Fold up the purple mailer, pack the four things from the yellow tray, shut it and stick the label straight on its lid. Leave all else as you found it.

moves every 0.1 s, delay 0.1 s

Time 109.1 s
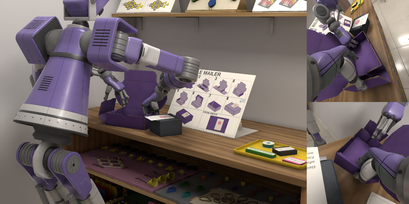C511 R498624758510599495410511542004t515533623i524552625m505551623r490543556e535554685 L453607776494598521406487530093t514509624i523399626m506403626r490460565e365579764

Rt503530487i497491496m500485491 Lt501501500
L498500501499500499500t501497501i500503501m500503500
R500501500 L490498507497502495500t500491501i500508500m500510500
R500502500 L479496515496504491500t500488501i500511500m500512500
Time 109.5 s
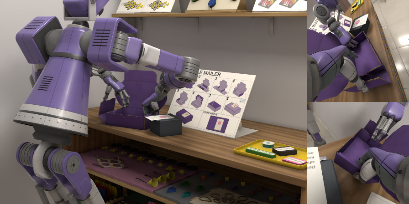C511 R498624758510599495410511542004t514533623i523552625m505551623r490543556e535554685 L453607776494598521406488530096t515511623i524397625m506395625r490460566e365579764

L469493522494506487500t500488500i500510499m500512500
L464492526493507485500t500489500i500510500m500512500e459487488
L462491528492507484500t500488500i500512500m500512500e465488487
L462492527492506484500t500487500i500512500m500512500
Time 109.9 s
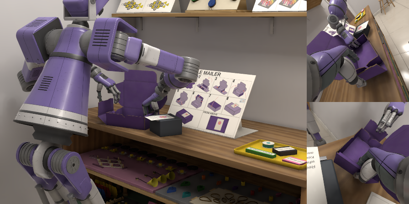C511 R498624758510599495410511542004t514533623i523552625m505551623r490543556e534554685 L442604784512598513408507538069t515496624i524411625m506412625r490460566e350575761

L460497527492504484500t500499500i500501500m500501500
L459505525492501485500t500492499i500503499m500504499r500500499
L466516520493500487500t500500499i500503500m500503500r500500501
L477526512494499489500t500496500i500505500m500505500
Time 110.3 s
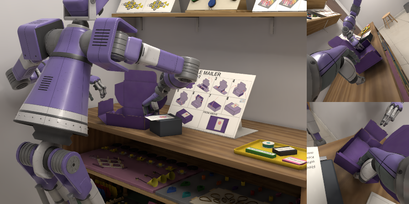C511 R498624758510599495410511542004t514533623i523552625m505551623r490543556e534554685 L426602795535594500415532541052t515487624i524420625m506420625r490460566e340572755

L494534503495499492500t500493500i500504500m500503500r500499500
L508534496496500495500t501481497i499508499m500508498r500500497
L521519489496500494500t500499500i500501500m500501500r500500499
L528501484495499492500t500506501i500498501m500498501r500500501
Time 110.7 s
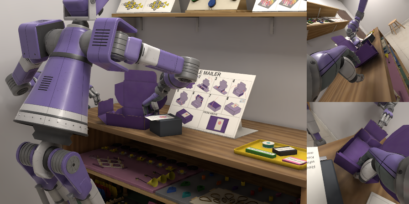C511 R498624758510599495410511542004t514533623i523552625m505551623r490543556e534554685 L422614797548588494420546537034t515476624i523427625m506427624r490459565e343579751

L532491482495499491500
L532489482494499491500r500500501
L533492482493499489500
L533496483493499488500
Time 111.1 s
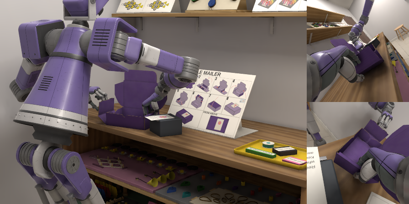C511 R498624758510599495410511542004t514533623i523552625m505551623r490543556e534554685 L435612790558581488426558533041t515481624i523425626m506425625r490459566e348585748

L530500485494499490500
L526504486495499492500i501499499
L521507489
L518508491i501498500e508505498
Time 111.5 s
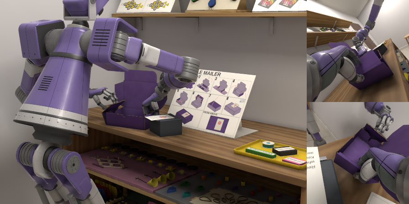C511 R498624758510599495410511542004t514533623i523552625m505551623r490543556e534554685 L448612783569570482435571526041t515482624i523426625m506425625r490460566e356592743

L513508493504501506500
L509508495507501511500t500499500
L505505497506500509500
L503502499503500504500
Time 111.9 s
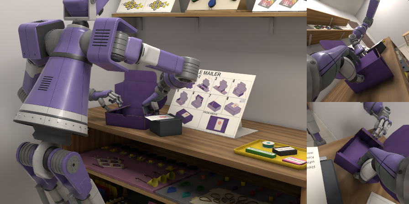C511 R498624758510599495410511542004t514533623i523552625m505551623r490543556e534554685 L453615780564575485430566529044t515482625i524423625m506425625r490460566e357592744

Li499501500
Lt500499500i499502500
L500501501500500501500t500494499i499503499m500503499
L501502501503500505500t501491499i500504500m500504499r500500498
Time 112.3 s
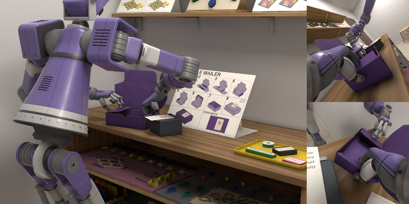C511 R498624758510599495410511542004t514533623i523552625m505551623r490543556e534554685 L454616780562578487428562531043t515482625i524424625m506425625r490460566e357592745

L502503501506501510500i500503500
L503503500507501512500t500494499i500503500m500503500r500500498
L502503500507501512500i500504499m500504499r500500498
L502504500508502513500t499496499
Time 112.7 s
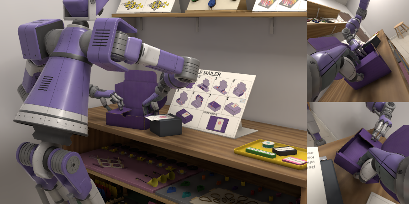C511 R498624758510599495410511542004t514533623i523552625m505551623r490543556e534554685 L454617780552585492422551535035t516477624i524426625m506427625r490460564e356589748

Rt502530487 L502504500508502513500t499496500i500503500m500504500
L501503499507502513500m500503500
L501504499507501512500t500497500m500502500
L500505500507501512500
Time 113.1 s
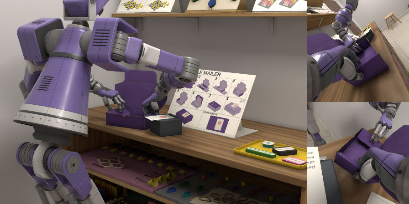C511 R498624758510599495410511542004t514533623i523552625m505551623r490543556e534554685 L454618780535594501415532542030t515474624i524429625m506430624r490460563e356585754

L500505500506501511500
L500504500503501507500
hold
L499502500
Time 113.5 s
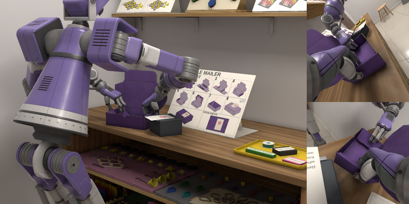C511 R498624758510599495410511542004t514533623i523552625m505551623r490543556e534554685 L454619780522597508412516545027t515472624i524429625m506430624r490460563e359584757

hold
L499502500500500501500
L499504501500501505500
L499506501500501509500
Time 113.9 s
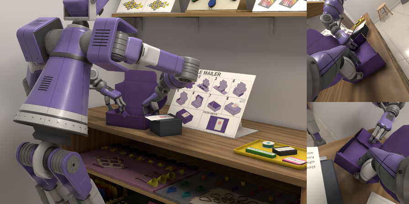C511 R498624758510599495410511542004t514533623i523552625m505551623r490543556e534554685 L454619780521597508412515545027t516472624i524429625m506430624r490460563e359583757

L499508501498501509500
L499508502496501507500
L499508502494501504500
Ri499492497m500484490 L498508502493501502500
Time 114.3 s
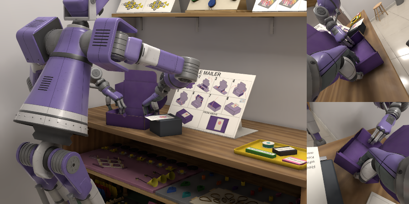C511 R498624758510599495410511542004t514533623i523552625m505551623r490543556e534554685 L453621781511599505411507546027t516472624i524429625m506430624r490460563e363583760

L498507502493501501500
L499505502494500501500t500496499i500503499m500504500
Lt500495499i500504499
L499503501498500500500t500495499i499504500m500505500r500500499
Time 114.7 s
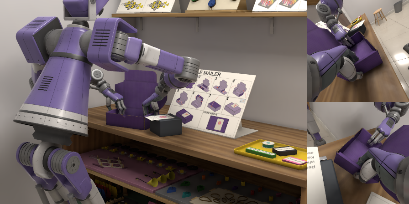C511 R498624758510599495410511542004t514533623i524552625m505551623r490543556e534554685 L453623781509599496412510546024t516470623i524430625m506431624r490459562e365583761

Lt500495499i499504500m500505499
Lt500495499i499505499m500506499
Lt501493499i500506499m500506499r500499499
Lt501492498i500506499m500507498
Lt501491498i500507499m500508498
L498506500t501490497r500500499
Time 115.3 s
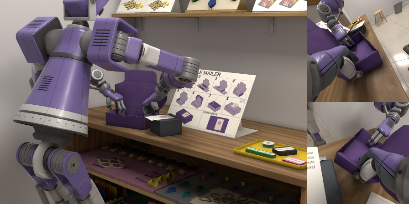C511 R498624758510599495410511542004t514533623i525552625m505551623r490543556e534554685 L453623781510599495412511546018t516466623i524433625m507433625r490458561e366583761

L498509500500500501500t501489496i499508498m499509497
L499512500501500504500t501488496r500500498
L499514500502501506500t501487496i498509498m499510497
L499516500503501508500t501486495r500499498
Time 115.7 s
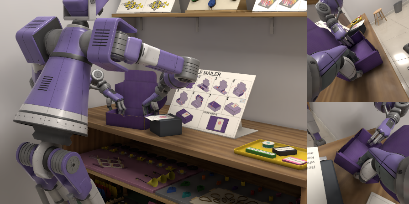C511 R498624758510599495410511542004t514533623i525552625m505551623r490543556e534554685 L453624781508600496412509546017t516466623i524434625m506434624r490458559e366583761

L499517500504501510500t501484495i499509498
L499517499505500511500r500499499
L498517500504500511500r500500499
L497517500502500508500t501483494
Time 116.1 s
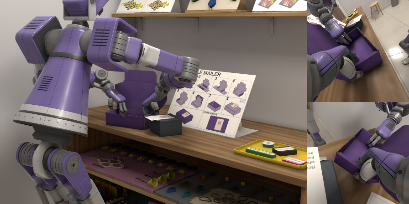C511 R498624758510599495410511542004t514533623i525552625m505551623r490543556e534554685 L454624781497600503412496547019t516468623i524434625m506434624r490457557e369582763

L496516501501500505500
hold
hold
L497517500501500504500t502474490i498512497m500513496
L498518500502500506500t502473489i498513496m500514495
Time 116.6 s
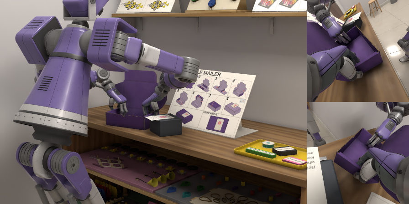C511 R498624757510599495410511542004t514533623i525552625m505551623r490543556e534554685 L454625781494600504412493547020t516469623i524435624m506434624r490457556e371582764

Lt503472488
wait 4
Lt502475492i499508498m499511498
Lt501479494i499507499m499509499
Lt501482495i499505499m499507499
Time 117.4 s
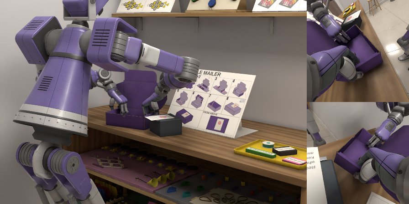C511 R498624757510599495410511542004t514533623i525552625m505551623r490543556e534554685 L455625781491599506412490547020t516471623i523437624m506435623r490457556e372582764

Lt501484496i499504500
Lt501485496i500503500m500506499
L495515501t500486496
Rt503530487i497491496 Lm500506499
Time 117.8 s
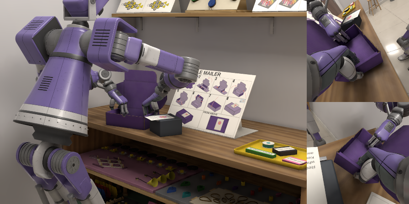C511 R498624758510599495410511542004t514533623i524552625m505551623r490543556e534554685 L455626781491599506412489547022t516472624i524435624m506434624r490457556e372582764

Lt500487497i499504499
Lt501484496i499505499m500507499
Lt502474491i499510497m500512496r500500501
Lt503469488i499513496m500514495
hold
Li498512497
